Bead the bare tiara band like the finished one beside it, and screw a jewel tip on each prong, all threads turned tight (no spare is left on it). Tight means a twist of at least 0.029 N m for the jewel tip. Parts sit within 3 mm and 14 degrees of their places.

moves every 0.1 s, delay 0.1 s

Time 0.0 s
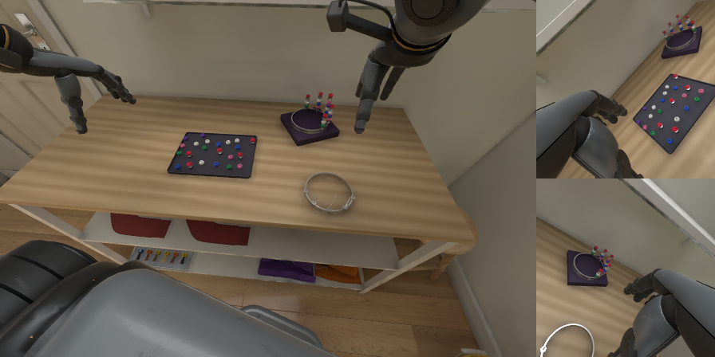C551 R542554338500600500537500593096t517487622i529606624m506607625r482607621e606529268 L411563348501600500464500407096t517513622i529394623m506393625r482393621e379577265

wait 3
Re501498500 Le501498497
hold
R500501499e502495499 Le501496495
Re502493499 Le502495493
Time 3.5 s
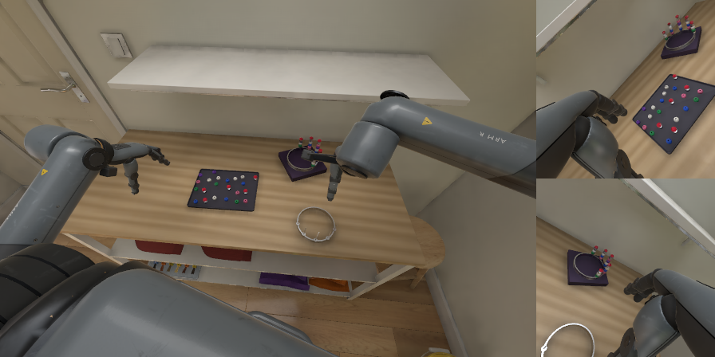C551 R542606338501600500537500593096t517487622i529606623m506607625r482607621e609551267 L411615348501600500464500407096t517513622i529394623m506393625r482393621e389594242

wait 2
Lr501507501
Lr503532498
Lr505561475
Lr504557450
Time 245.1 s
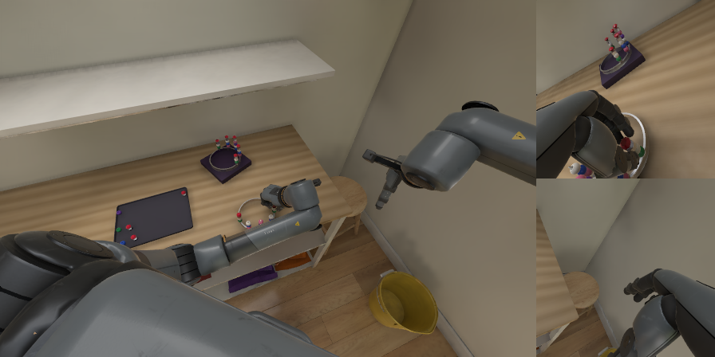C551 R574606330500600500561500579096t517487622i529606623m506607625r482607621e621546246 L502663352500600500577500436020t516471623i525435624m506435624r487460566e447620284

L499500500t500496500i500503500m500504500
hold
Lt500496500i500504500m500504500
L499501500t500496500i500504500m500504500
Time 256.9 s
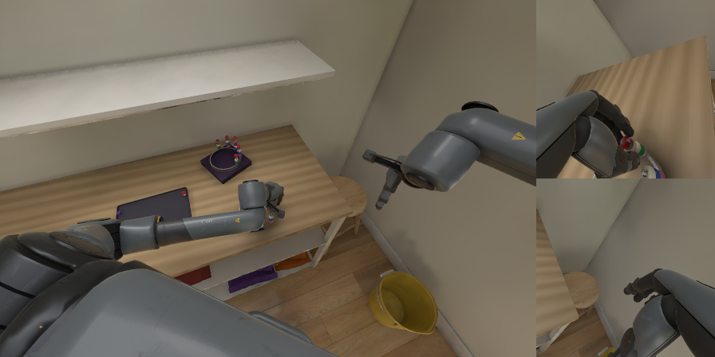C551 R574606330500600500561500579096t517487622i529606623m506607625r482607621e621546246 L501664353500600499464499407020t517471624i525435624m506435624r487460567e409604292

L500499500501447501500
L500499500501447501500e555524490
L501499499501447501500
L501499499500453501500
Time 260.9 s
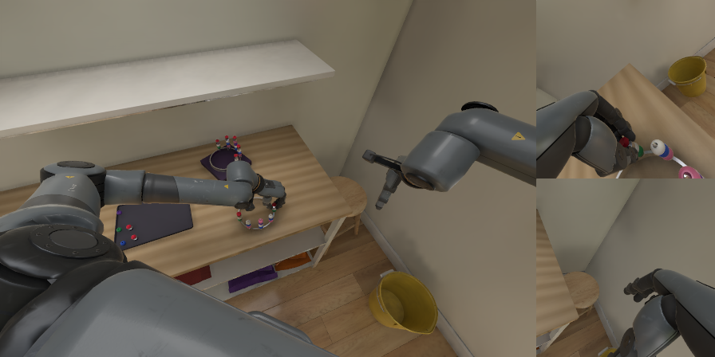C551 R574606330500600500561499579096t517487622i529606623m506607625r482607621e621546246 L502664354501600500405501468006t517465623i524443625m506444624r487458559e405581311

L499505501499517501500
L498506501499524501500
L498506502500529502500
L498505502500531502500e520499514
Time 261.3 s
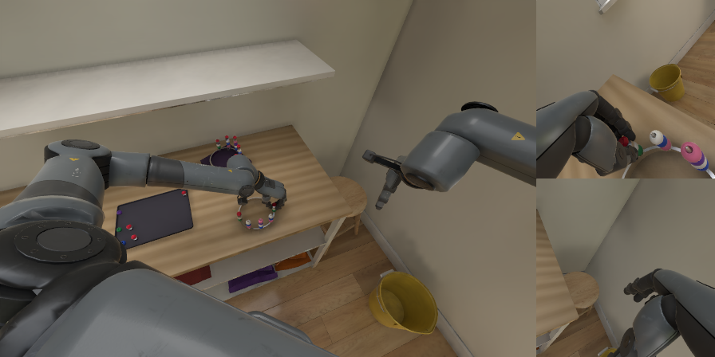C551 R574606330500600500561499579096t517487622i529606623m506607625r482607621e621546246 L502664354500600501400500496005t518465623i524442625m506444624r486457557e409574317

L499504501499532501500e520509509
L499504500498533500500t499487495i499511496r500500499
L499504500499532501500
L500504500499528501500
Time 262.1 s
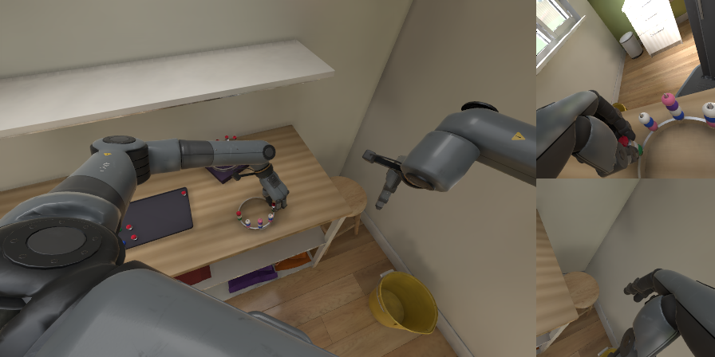C551 R574606330500600500561499579096t517487622i529606623m506607625r482607621e621546246 L502664353501600500424500565005t519465623i525442625m506445624r486457556e424577324

L499504499500507501500
L500504499500515501500
L500504500499521501500
L499504500499525501500t497485495m500502499e524502506
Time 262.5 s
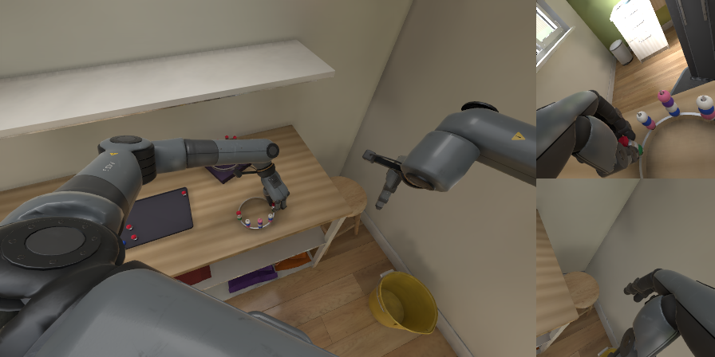C551 R574606330500600500561499579096t517487622i529606623m506607625r482607621e621546246 L503664353500600500435500576005t519465623i525441625m506446623r486457556e427577325

L499504499500523501500e522501506
L499503499500518501500m500499501e518501504
L499502499500511501500
hold
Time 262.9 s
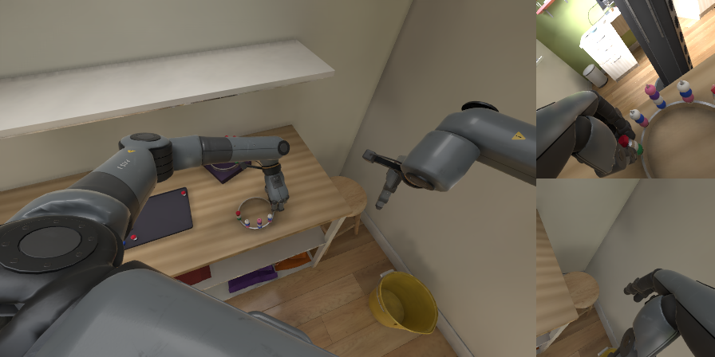C551 R574606330500600500561500579096t517487622i529606623m506607625r482607621e621546246 L502664353500600500460500592005t516465623i525441625m506447623r486457556e435578327

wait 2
Lt500493498i500506498
Lt500501500i500501500
L499501500i500499500m500499500
L499500500499498500500t500501500i500499500m500498500
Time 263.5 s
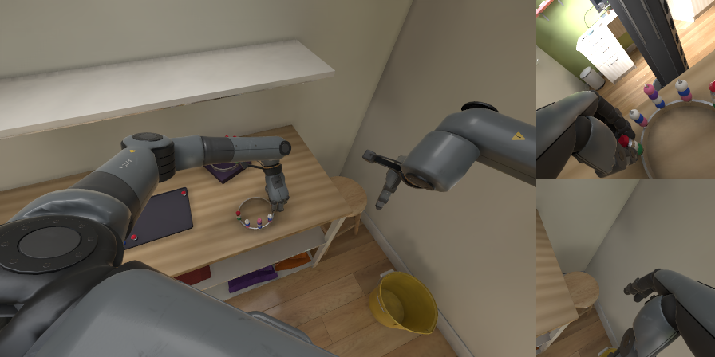C551 R574606330500600500561500579096t517487622i529606623m506607625r482607621e621546246 L503664353500600500462500592007t516466623i525440625m506447623r486457556e436578328

L500499501500485500500t500501500i500498500m500496500
L500499501500469500500t500502500i500498500
L500499501500457500500t500506500i500495499m500490501r500501504e463494491
L500499500500450500500t500504500r500501505
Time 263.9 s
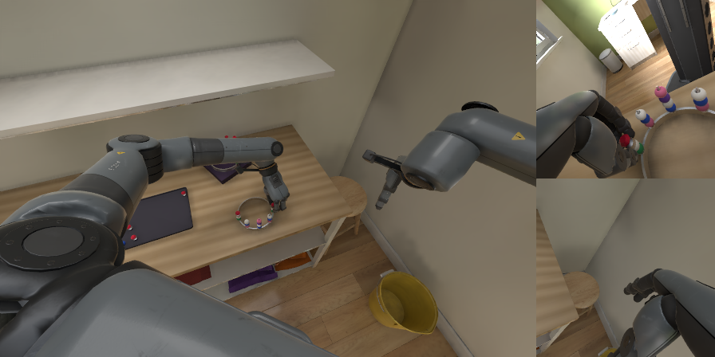C551 R574606330500600500561500579096t517487622i529606623m506607625r482607621e621546246 L502664353500600500434500575012t516468623i525437626m506443623r486457556e430578326

L500499499500453499500i500498499m500493501r500500506
L500499500501459499500r500501506
L500499500501462499500i500501500r500501505
L501499499500464499500
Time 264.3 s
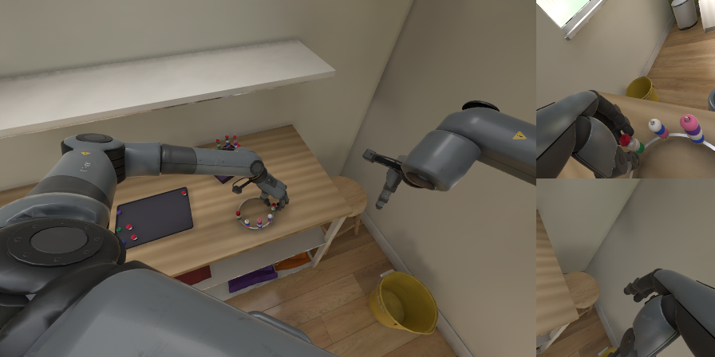C551 R574606330500600500561500579096t517487622i529606623m506607625r482607621e621546246 L502664354499600500401499517021t516472623i525434624m506435624r487459564e415573321

L502499498500467499500r500501502e481513481
L503499498500468499500e482532471
L502499498501464499500
L501499499501459499500
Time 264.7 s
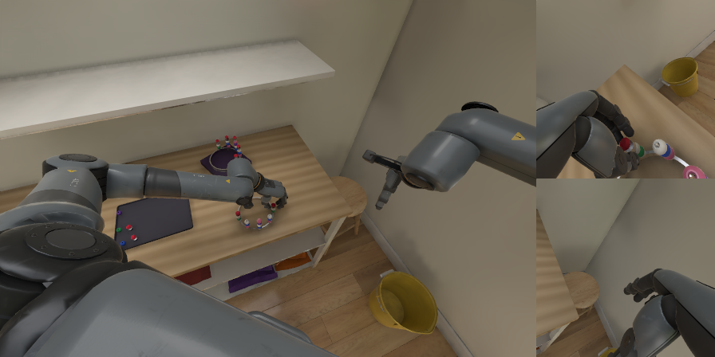C551 R574607330500600500561500579096t517487622i529606623m506607625r482607621e621546246 L502664353499600499406499466021t516472623i525435625m506435624r487460566e407579313

L501498501501455499500
L500498502502449500500
L500499501502447501500
L500499501501454501500
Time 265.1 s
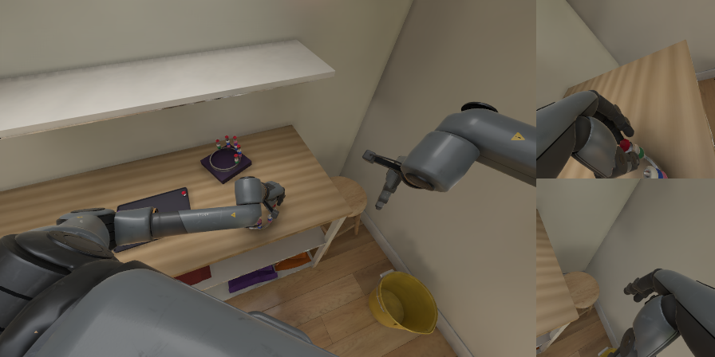C551 R574607330500600500561500579096t517487622i529606623m506607625r482607621e621546246 L502664353500600499451499413021t516472623i525435625m506435624r487460566e407599296

L500499501501465500500
L500500500501481500500
hold
hold
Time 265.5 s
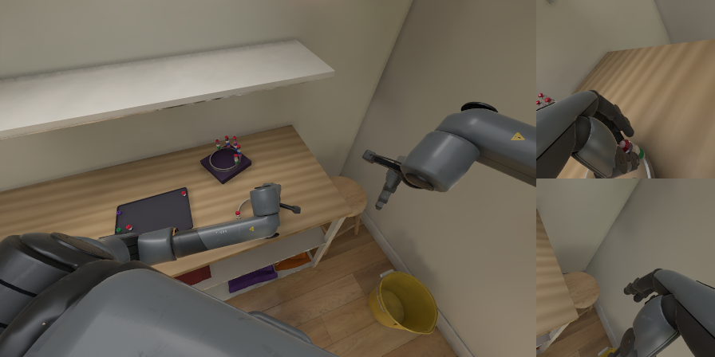C551 R574607330500600500561500579096t517487622i529606623m506607625r482607621e621546246 L501664353501600500491500400021t516472623i525435625m506435624r487460566e417611288

hold
L500498499i500501500
L499497498t501496500i500505500m500504500
hold
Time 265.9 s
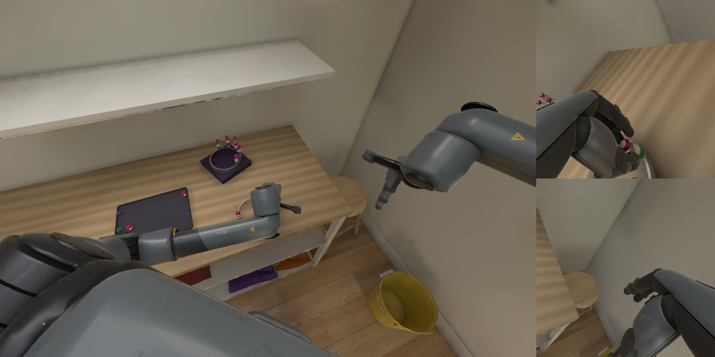C551 R574607330500600500561500579096t517487622i529606623m506607625r482607621e621546246 L501664353500600500491500400020t516472623i525435625m506435624r487460566e418612288

Lt500496500i500505500
L500501500t500497500i500505500m500504500
Lt500497500i500505500m500504500
Lt500497501i500500499
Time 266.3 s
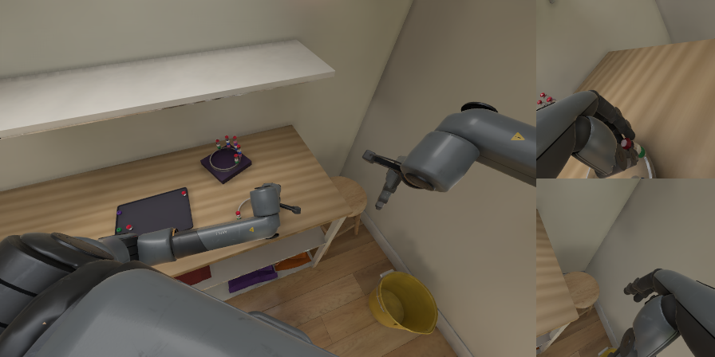C551 R574607330500600500561500579096t517487622i529606623m506607625r482607621e621546246 L501664353500600500491500400011t517467623i525441625m506440624r487460566e418612287

Lt500501500i500499499m500504500
Lt500498499i500503499m500501500
Lt501496498i499506499m500501499r500500498
Li500505500r500500497
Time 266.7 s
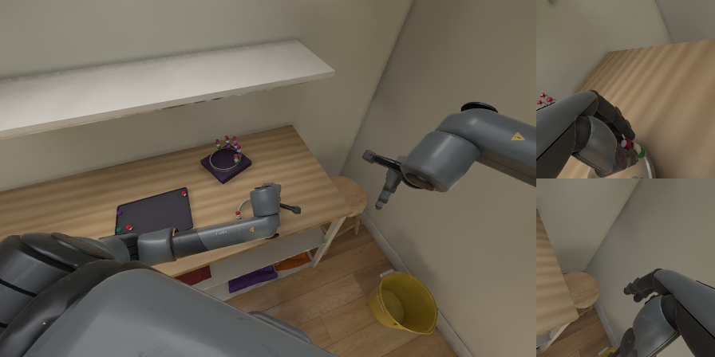C551 R574607330500600500561500579096t517487622i529606623m506607625r482607621e621546246 L501663353500600500491500400009t516467623i525441624m506442625r487460566e418612287

L500502500
Lr500500497
Lr500499498
Lr500499498
Lt501495499r500499498
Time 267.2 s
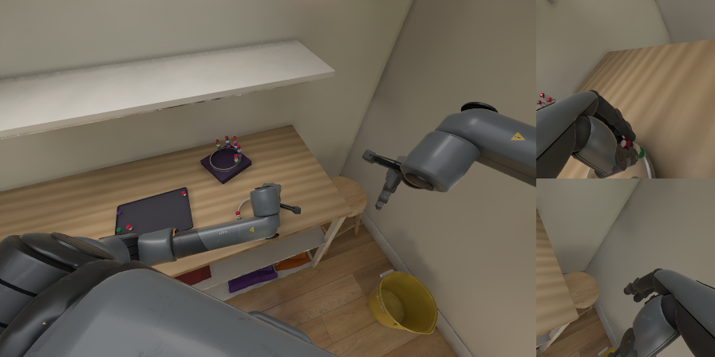C551 R574607330500600500561500579096t517487622i529606623m506607625r482607621e621546246 L501664353500600500491500400008t517467623i524442625m506442624r487460562e418612288

Lt501493499i500504499m500502500
L499502499t501489497i499507498m500504499r500499498
L499503500t502485495i499509496m500506497r500499498
L499505500r500499497
L499505501500501501500t502485495i499509496m500507497
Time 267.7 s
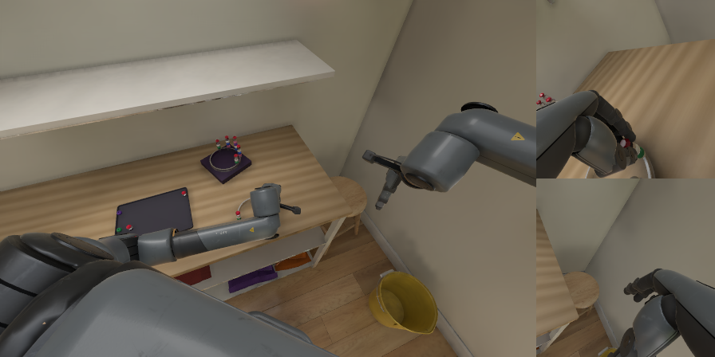C551 R574607330500600500561500579096t517487622i529606623m506607625r482607621e621546246 L501664353500600500490500400006t516466623i524443625m506443624r487458559e418612288

L499505501500507501500i499509497
L499505501499515500500m500506498r500499499
L499505501499521500500
L499505501500526500500
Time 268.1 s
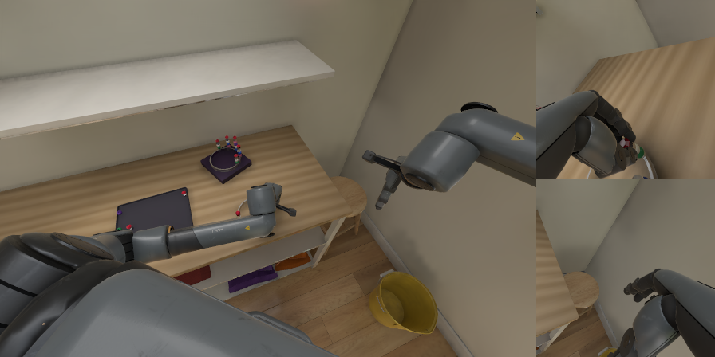C551 R574607330500600500561499579096t517487622i529606623m506607625r482607621e621546246 L501664353500600500475500403006t516466623i524444624m506444623r486457557e415610289

L499505501500528500500
L499505501499527500500e483476518
L499504501499523500500m500502500
L499504500499519500500
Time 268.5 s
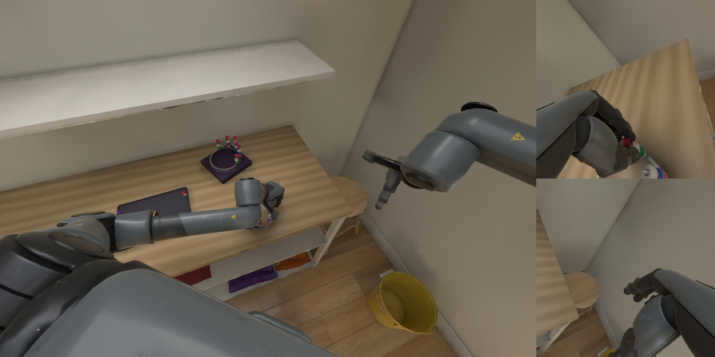C551 R574606330500600500561499579096t517487622i529606623m506607625r482607621e621546246 L501664354500600500439500420005t519466623i524443625m506446622r486457557e407601295

L499504500500511500500
L500504500500504501500
Lt498484495
hold
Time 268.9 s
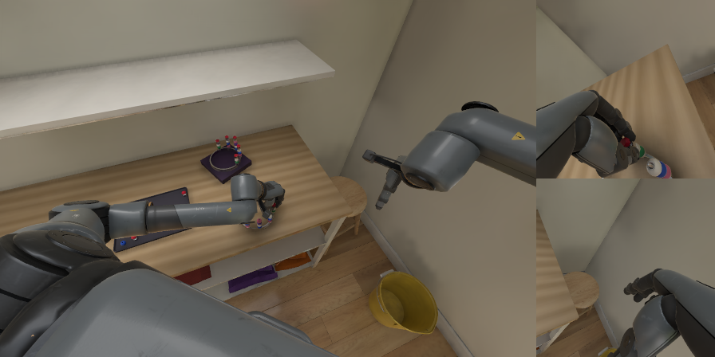C551 R574606330500600500561499579096t517487622i529606623m506607625r482607621e621546246 L501664354500600501429500429005t519466623i524443625m506446623r486457557e405596299

Lt498488496i499508497m500501500
Lt499496499i500503499m500501500
L500503501t500501500i500499500m500499500
L500502500t500501500i500499500m500498500
L500499500t500502500i500498500m500497500
L500494500t500502500i500498500m500497501
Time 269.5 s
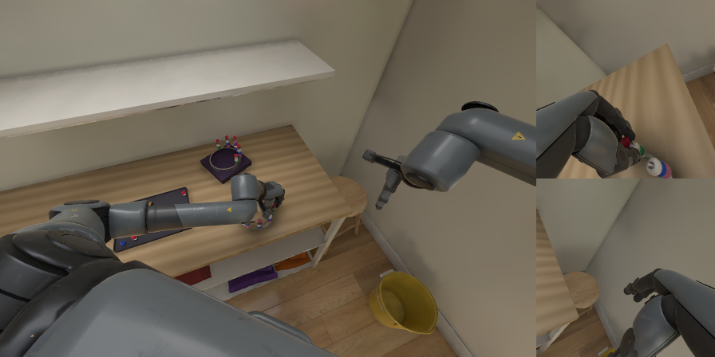C551 R574606330500600500561500579096t517487622i529606623m506607625r482607621e621546246 L501664353499600500429500429009t520468624i525441625m506445622r486457557e405596298

L500488500t499506500i501493500m500492501r500501501
L496477499t498505500m500491501r500501505
L488469498t498503500
L471478494t498500500m500496501r500501505
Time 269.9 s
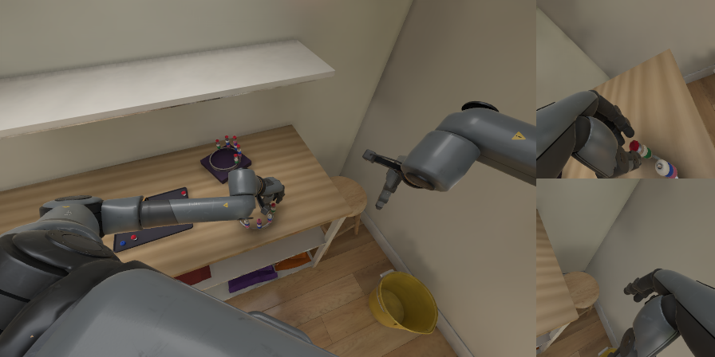C551 R574606330500600500561500579096t517487622i529606623m506607625r482607621e621546246 L500656353500600500429500430021t518473624i525435625m506437624r487458560e403593299

L453493491499499500500r500501505
L442503488
L438506487500499499500r500501503
L437508486500498499500
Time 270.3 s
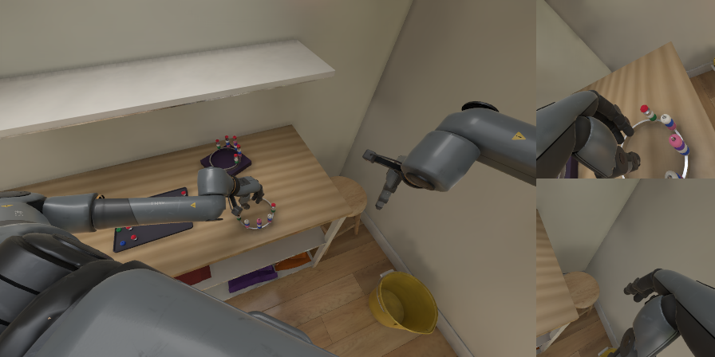C551 R574606330500600500561500579096t517487622i529606623m506607625r482607621e621546246 L479653349500600500430500429023t517473624i525434625m506434624r487459565e389579292

L437509486
L438508487499499501500
L438508487499499501500
L437509487
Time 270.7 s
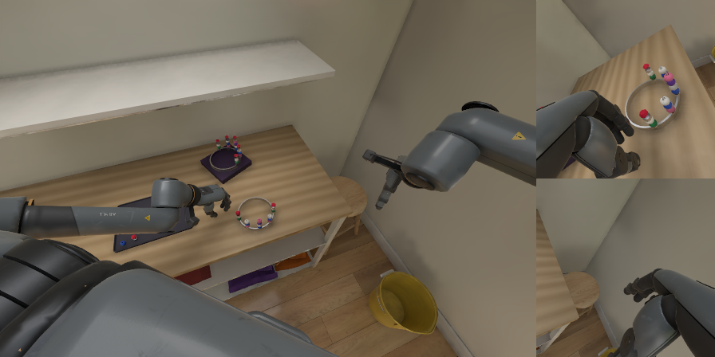C551 R574606330500600500561500579096t517487622i529606623m506607625r482607621e621546246 L451656343500600500431500428023t517473624i525434625m506434624r487460566e379560280

L436509486500499500500
L436508486500498500500
L436508487
L436508487500498501500
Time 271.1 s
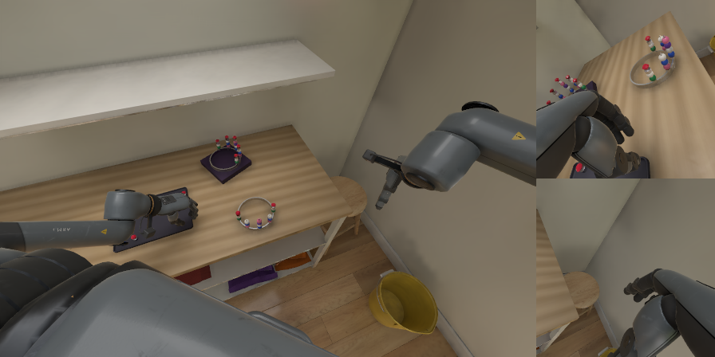C551 R574606330500600500561500579096t517487622i529606623m506607625r482607621e621546246 L424660337500600500432500427023t517473624i525434625m506434624r487460566e375550268

L436509487
L437509487
L439508487499499500500
L445507487499498500500
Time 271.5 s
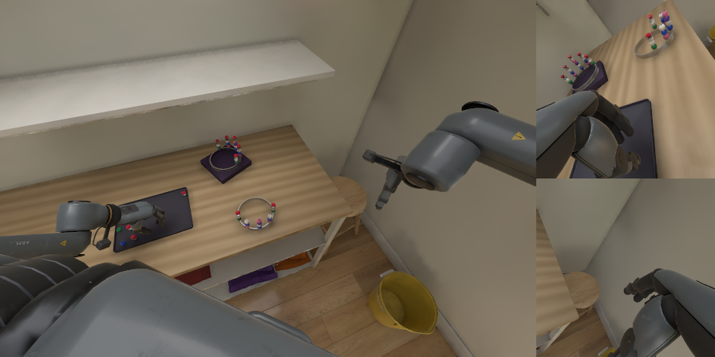C551 R574606330500600500561500579096t517487622i529606623m506607625r482607621e621546246 L396663331500600500433500426023t517473624i525434625m506434624r487460566e374547260

L453506490
L467505493
L480503496
L491501498
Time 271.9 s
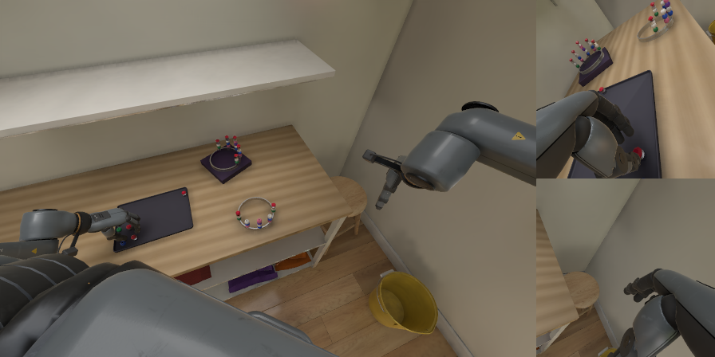C551 R574606330500600500561500579096t517487622i529606623m506607625r482607621e621546246 L378665327500600500434500425023t517473624i525434625m506434624r487460566e374548259

hold
hold
Le499502495
Le500510488
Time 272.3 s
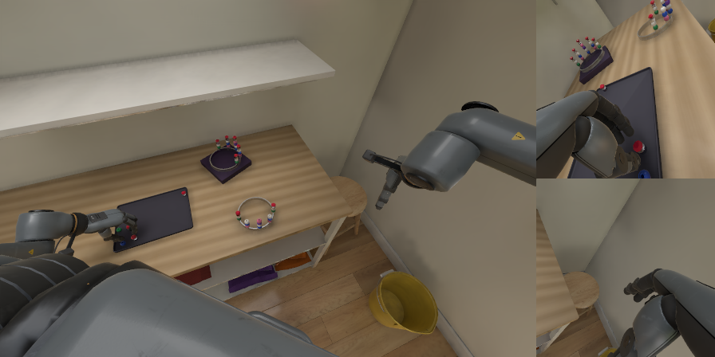C551 R574606330500600500561500579096t517487622i529606623m506607625r482607621e621546246 L377665327500600500434500425023t517473624i525434625m506434624r487460566e374549259

L500501500e500516482
Le501518480
L501500500e502521480
L501500500e503523481
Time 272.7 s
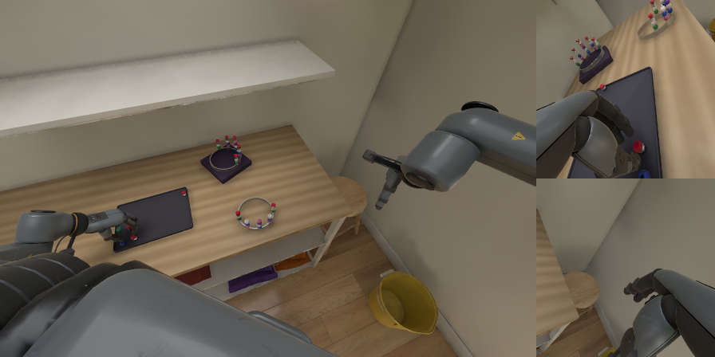C551 R574606330500600500561500579096t517487622i529606623m506607625r482607621e621546246 L377665327500600500434500425023t517473624i525434625m506434624r487460566e374555252

Le505523481
L501500500e506525483
L500501500e508527484
L500501501e510529485
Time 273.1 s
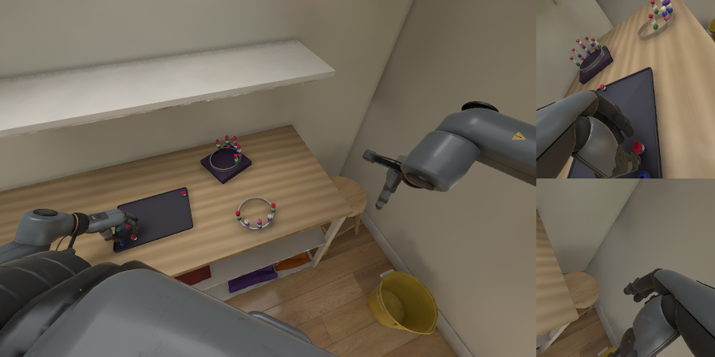C551 R574606330500600500561500579096t517487622i529606623m506607625r482607621e621546246 L377665327500600500434500425023t517473624i525434625m506434624r487460566e376565244

L501500501e512530486
Le515531487
L500500500e517533490
Le519534493
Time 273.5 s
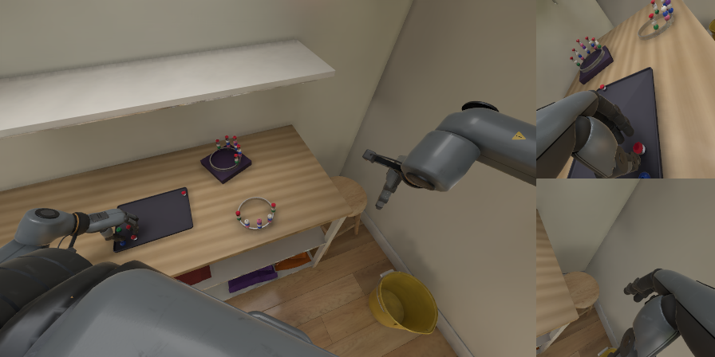C551 R574606330500600500561500579096t517487622i529606623m506607625r482607621e621546246 L377665327500600500435500424023t517473624i525434625m506434624r487460566e382579237

L500500501e521534495
Le524534499
L501500501e526534502
L501500501e527533506
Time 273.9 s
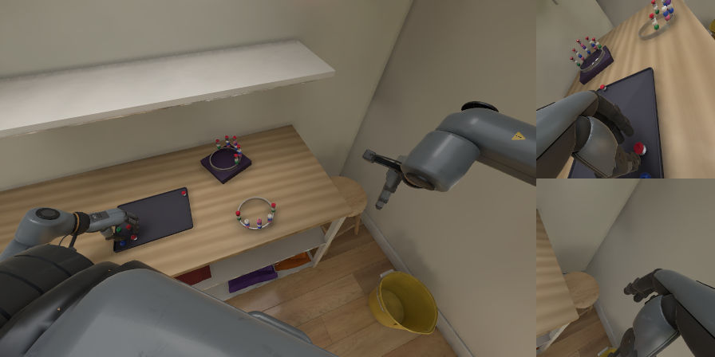C551 R574606330500600500561499579096t517487622i529606623m506607625r482607621e621546246 L376666327500600500435501424023t517473624i525434625m506434624r487460566e391594235

L500500502e529532510
L500500501e525526511
Le513513507
hold
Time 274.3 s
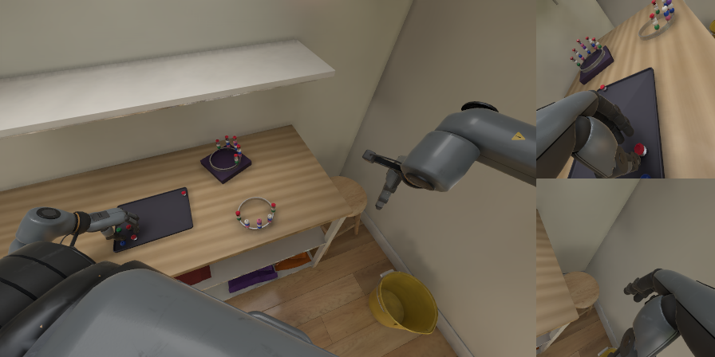C551 R574606330500600500561500579096t517487622i529606623m506607625r482607621e621546246 L377666327501600500435501424023t517473624i525434625m506434624r487460566e403607239

hold
L501503499
L502507499
L502512498
